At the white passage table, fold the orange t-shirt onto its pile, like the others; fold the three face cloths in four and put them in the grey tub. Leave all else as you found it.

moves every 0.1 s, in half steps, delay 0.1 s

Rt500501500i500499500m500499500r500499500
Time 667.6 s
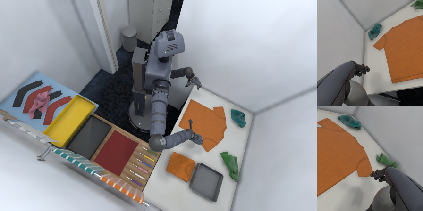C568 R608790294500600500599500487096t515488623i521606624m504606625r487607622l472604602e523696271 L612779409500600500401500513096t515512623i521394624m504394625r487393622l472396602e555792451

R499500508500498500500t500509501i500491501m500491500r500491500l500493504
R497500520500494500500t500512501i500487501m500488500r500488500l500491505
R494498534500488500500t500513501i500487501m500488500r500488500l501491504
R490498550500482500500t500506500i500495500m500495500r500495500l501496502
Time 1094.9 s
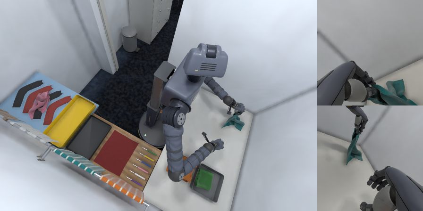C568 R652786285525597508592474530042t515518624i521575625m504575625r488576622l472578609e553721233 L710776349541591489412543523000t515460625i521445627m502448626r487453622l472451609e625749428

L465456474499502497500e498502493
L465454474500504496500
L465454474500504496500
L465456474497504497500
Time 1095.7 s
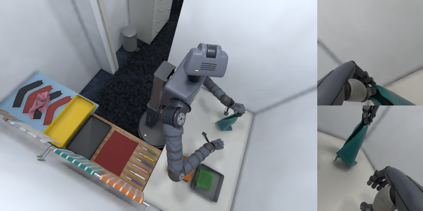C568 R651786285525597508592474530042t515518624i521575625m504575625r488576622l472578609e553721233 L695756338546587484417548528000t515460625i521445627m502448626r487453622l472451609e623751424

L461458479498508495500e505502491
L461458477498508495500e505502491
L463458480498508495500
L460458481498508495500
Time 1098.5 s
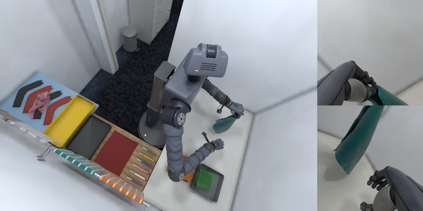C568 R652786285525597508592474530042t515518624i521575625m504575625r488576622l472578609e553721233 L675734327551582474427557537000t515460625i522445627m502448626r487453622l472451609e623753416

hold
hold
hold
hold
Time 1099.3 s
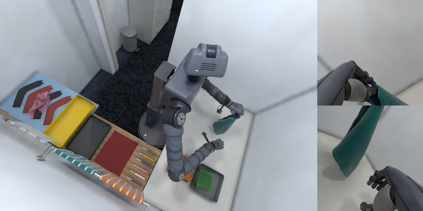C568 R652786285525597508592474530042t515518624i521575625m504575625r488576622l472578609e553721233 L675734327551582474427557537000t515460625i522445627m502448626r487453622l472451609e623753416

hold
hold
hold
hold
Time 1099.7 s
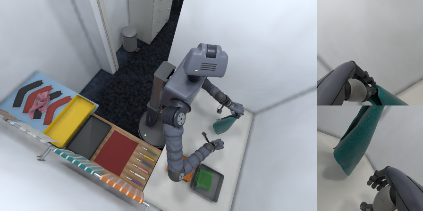C568 R652786285525597508592474530042t515518624i521575625m504575625r488576622l472578609e553721233 L675734327551582474427557537000t515460625i522445627m502448626r487453622l472451609e623753416

hold
hold
hold
hold
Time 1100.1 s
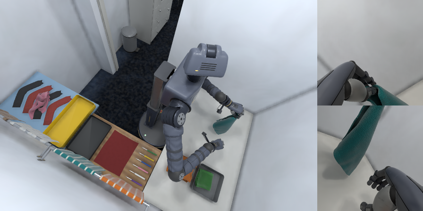C568 R652786285525597508592474530042t515518624i521575625m504575625r488576622l472578609e553721233 L675734327551582474427557537000t515460625i522445627m502448626r487453622l472451609e623753416

hold
hold
hold
hold
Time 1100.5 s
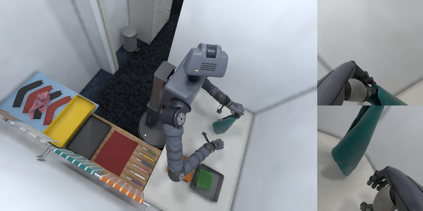C568 R652786285525597508592474530042t515518624i521575625m504575625r488576622l472578609e553721233 L675734327551582474427557537000t515460625i522445627m502448626r487453622l472451609e623753416

hold
hold
hold
hold
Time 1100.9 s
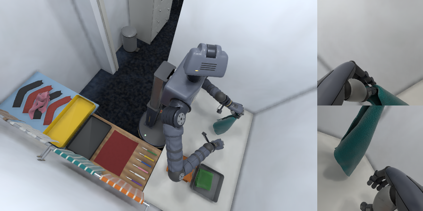C568 R652786285525597508592474530042t515518624i521575625m504575625r488576622l472578609e553721233 L675734327551582474427557537000t515460625i522445627m502448626r487453622l472451609e623753416

hold
hold
hold
hold
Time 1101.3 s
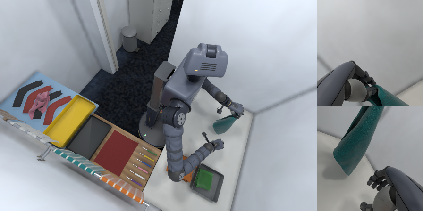C568 R652786285525597508592474530042t515518624i521575625m504575625r488576622l472578609e553721233 L675734327551582474427557537000t515460625i522445627m502448626r487453622l472451609e623753416

hold
hold
hold
hold
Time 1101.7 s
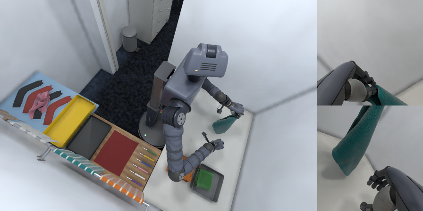C568 R652786285525597508592474530042t515518624i521575625m504575625r488576622l472578609e553721233 L675734327551582474427557537000t515460625i522445627m502448626r487453622l472451609e623753416

hold
hold
hold
hold
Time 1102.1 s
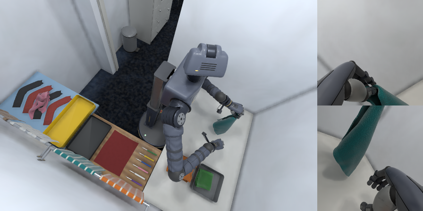C568 R652786285525597508592474530042t515518624i521575625m504575625r488576622l472578609e553721233 L675734327551582474427557537000t515460625i522445627m502448626r487453622l472451609e623753416

hold
hold
hold
hold
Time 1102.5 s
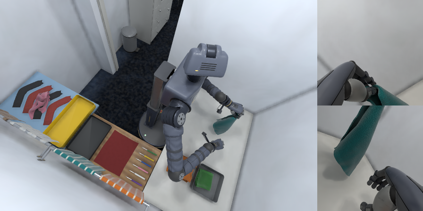C568 R652786285525597508592474530042t515518624i521575625m504575625r488576622l472578609e553721233 L675734327551582474427557537000t515460625i522445627m502448626r487453622l472451609e623753416

hold
hold
hold
hold
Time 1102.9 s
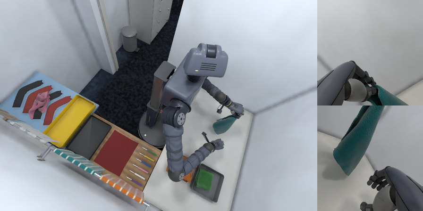C568 R652786285525597508592474530042t515518624i521575625m504575625r488576622l472578609e553721233 L675734327551582474427557537000t515460625i522445627m502448626r487453622l472451609e623753416

hold
hold
hold
hold
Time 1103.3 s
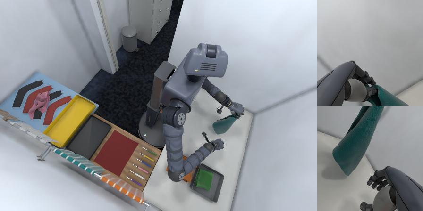C568 R652786285525597508592474530042t515518624i521575625m504575625r488576622l472578609e553721233 L675734327551582474427557537000t515460625i522445627m502448626r487453622l472451609e623753416

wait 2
L501498498498498499500
L503498499496494500500
L503498499494488500500
L503498497492484499500
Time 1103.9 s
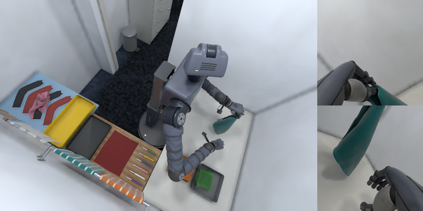C568 R652786285525597508592474530042t515518624i521575625m504575625r488576622l472578609e553721233 L675734327551582474426558535000t515460625i522445627m502448626r487453622l472451609e622754415

L506498496491482501500
L506496496491480501500e486508467
L506496496489478500500
R500500500 L507496494489478500500
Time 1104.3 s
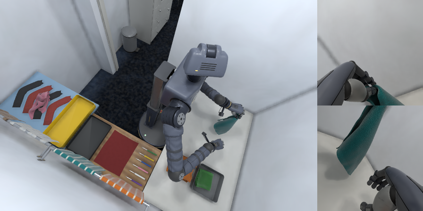C568 R651785285525597508592474530042t515518624i521575625m504575625r488576622l472578609e553721233 L677734326554580476422559521000t515460625i522445627m502448626r487453622l472451609e618756409

L508498496491478501500e501504468
L506496496489480500500e521498478
L508496495489480500500e527494480
L508498495489478500500e524494475
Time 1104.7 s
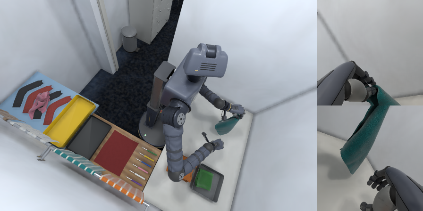C568 R651786285525597508592474530042t515518624i521575625m504575625r488576622l472578609e553721233 L678733325558579479420560503000t515460625i522445627m502448626r487453622l472451609e619756402

L506498496489478500500e509498469
L506496496491478501500
L506496496491478501500
L507496494489478500500
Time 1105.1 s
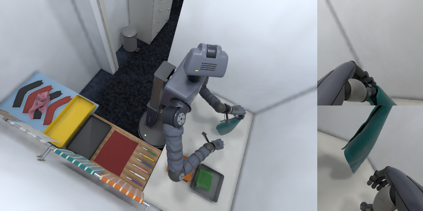C568 R652786285525597508592474530042t515518624i521575625m504575625r488576622l472578609e553721233 L680732324561578483421559485000t514460625i522445627m502448626r487453622l472451609e621756395

L508496496489480500500
L508496496489480500500
L506498496491480501500
L504498495493484502500
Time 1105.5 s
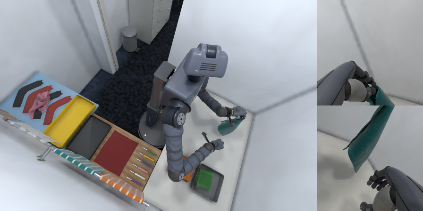C568 R652785285525597508592474530042t515518624i521575625m504575625r488576622l472578609e553721233 L682731324563576486424557467000t514460625i522445627m502448626r487453622l472451609e619756387

L503496497494488500500
L503498499496490500500
hold
hold
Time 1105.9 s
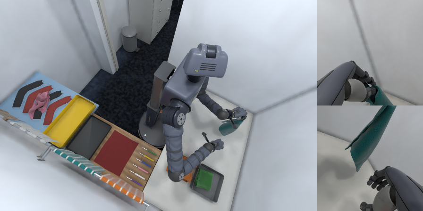C568 R651785285525597508592474530042t515518624i521575625m504575625r488576622l472578609e553721233 L683731323564576489428554457000t514460625i522445627m502447626r487453622l472451609e617755382

hold
hold
hold
hold
